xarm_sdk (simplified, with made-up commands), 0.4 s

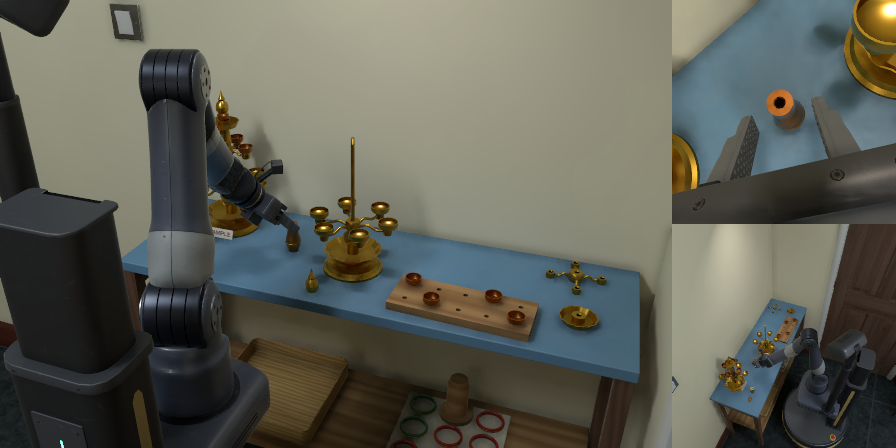R 517 31 76, 59 -31 -75, -46 -89 0, 51. Base. Camera -704 -574 774, 83 33 -46, 36 -93 -1
arm.set_servo_cartesian([517.1, 30.6, 75.9, -180.0, -41.8, -27.5])
arm.set_gripper_position(392)
base.move(0.0, 0.0, 0.0)

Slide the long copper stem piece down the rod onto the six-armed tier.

arm.set_servo_cartesian([535.2, 21.7, 27.6, -180.2, -42.1, -27.4])
base.move(0.0, 0.1, 0.0)
